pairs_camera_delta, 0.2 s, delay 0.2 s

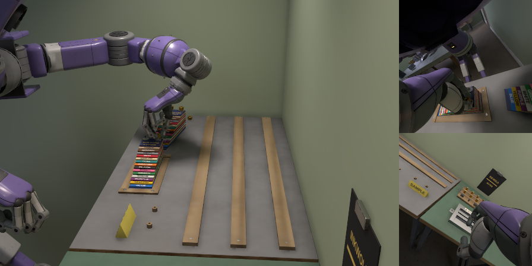R -305 168 790, 0 94 35, 100 3 -8, 16, tips 17 25 107, 17 69 108, 6 44 74, -10 40 66. L -117 1 1351, -2 94 33, 95 -9 30, 6, tips 16 -35 125, 23 -57 126, 6 -56 125, -10 -43 55. Base. Camera 558, 0 -94 -35

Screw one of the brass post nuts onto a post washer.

R: position x=+0 y=+0 z=+0 rotation rx=+0.1 ry=+0.0 rz=+0.0 grip=+1 thumb thumb_x=+0 thumb_y=+0 thumb_z=+0 index index_x=+0 index_y=-1 index_z=+0 middle middle_x=+0 middle_y=+0 middle_z=+0 ring ring_x=+0 ring_y=+0 ring_z=+0 | L: position x=+1 y=+1 z=-1 rotation rx=+1.0 ry=+45.9 rz=+16.9 grip=-6 thumb thumb_x=+0 thumb_y=-12 thumb_z=-4 index index_x=-2 index_y=+9 index_z=-3 middle middle_x=+0 middle_y=+4 middle_z=-1 ring ring_x=+0 ring_y=+0 ring_z=+1 | base forward=+0 left=+0 turn_left=+0.0
